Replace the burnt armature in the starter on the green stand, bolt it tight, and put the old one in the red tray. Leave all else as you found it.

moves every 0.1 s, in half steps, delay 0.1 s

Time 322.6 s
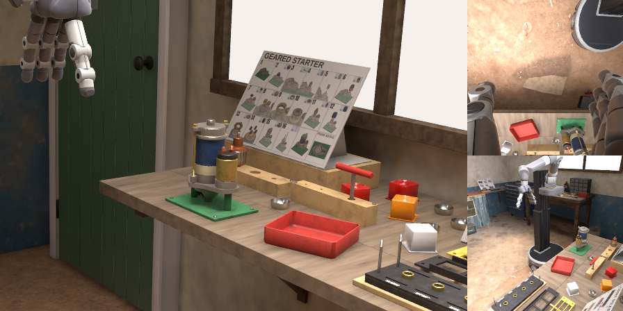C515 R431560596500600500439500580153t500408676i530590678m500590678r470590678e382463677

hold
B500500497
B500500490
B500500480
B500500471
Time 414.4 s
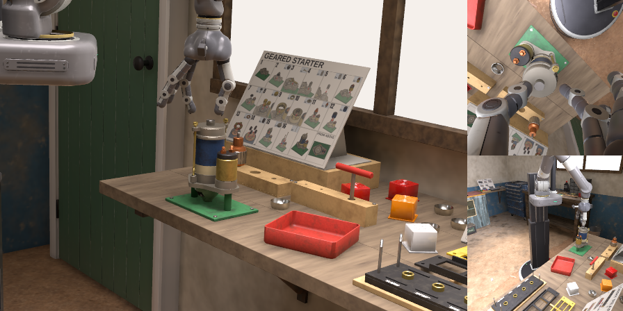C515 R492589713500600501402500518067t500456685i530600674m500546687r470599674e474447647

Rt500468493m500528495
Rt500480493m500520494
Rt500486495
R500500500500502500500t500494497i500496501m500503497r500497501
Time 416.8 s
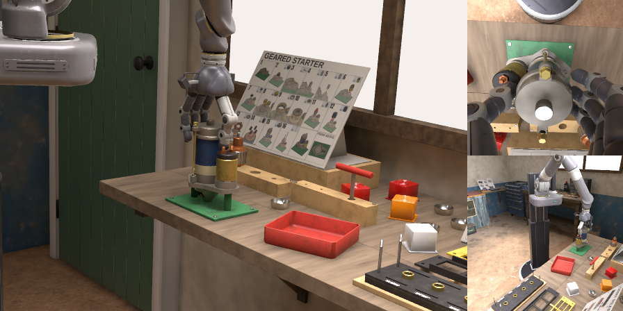C515 R495610715499600500436500577077t500447676i530547678m500547678r470547678e482459662

Rt500512500i500488500m500488500r500488500
Rt500512500i500488500m500488500r500488500
Rt500501500i500499500m500499500r500498500
Rt500509498i500500499m500494498r500500499
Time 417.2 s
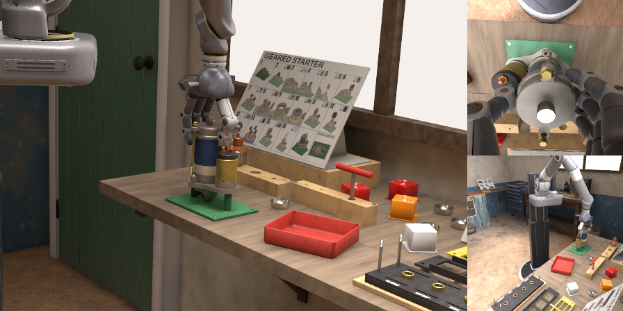C515 R496611715499600500436500577070t500452676i530537678m500545679r470537678e482459662

Rt500519496i500496498m500488497r500496498
Rt500528494i500489498m500483497r500489498
Rt500526494
Rt500529493i500487498m500476496r500490498
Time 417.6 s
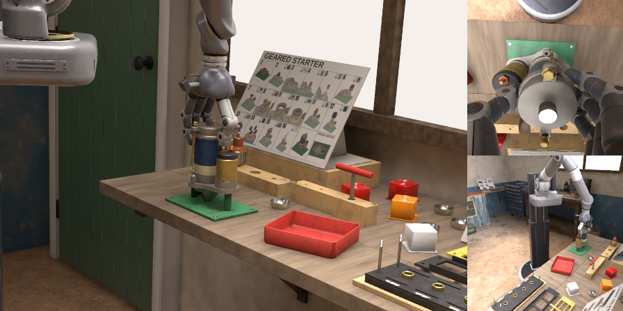C515 R496611715499600500436500577068t500455675i530537677m500546678r470534677e482459662

Ri500487498
Rt500529493
hold
hold
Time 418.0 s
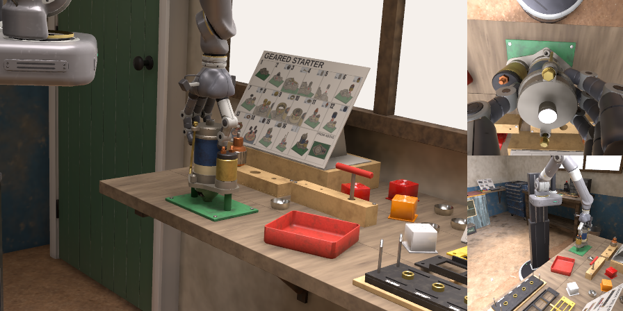C515 R496611715499600500436500577067t500455675i530536677m500546678r470533677e482459662

R496496502
R496488502
R499482502
R499478502
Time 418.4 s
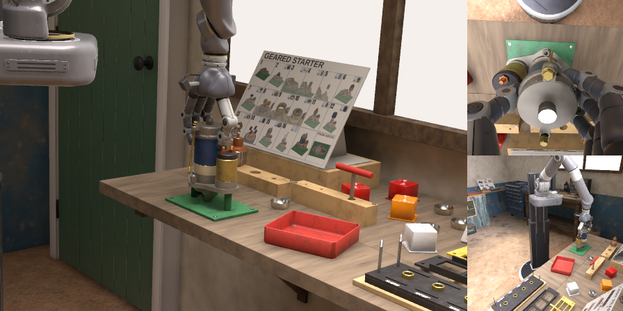C515 R496610715499600500436500577067t500455675i530536678m500545678r470533677e482459662

hold
R499490502
hold
hold
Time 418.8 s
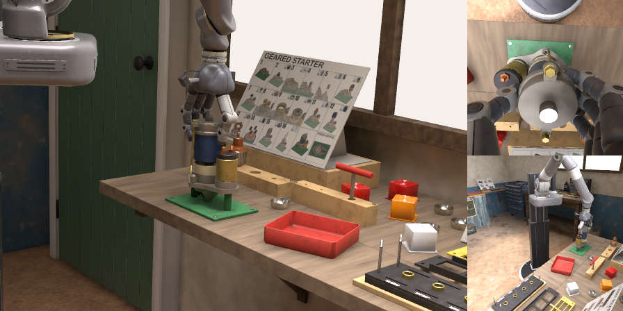C515 R496609715499600500436500577067t500455675i530536678m500546678r470533677e481458661

R500494497
hold
hold
hold
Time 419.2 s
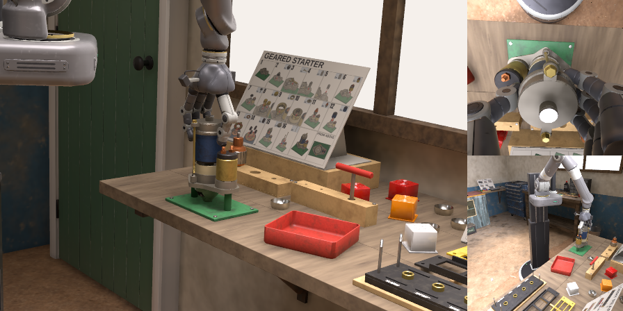C515 R496609715499600500436500577067t500455675i530536678m500546678r470533677e481458661

hold
hold
hold
hold
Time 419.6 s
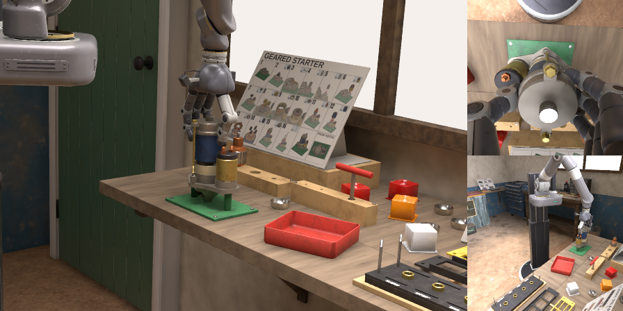C515 R496609715499600500436500577067t500455675i530536678m500546678r470533677e481458661

R498464499
R498434499
R500416500i500486497
R499406502
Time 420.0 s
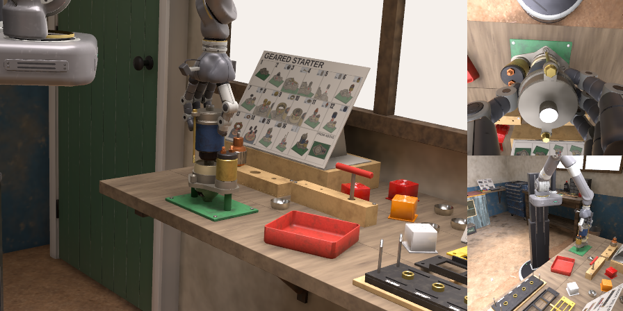C515 R495600715499600500436500577067t500456675i530536678m500546678r470533677e478454658

R500398503500500500500
R505400507
R526416522
R551438545
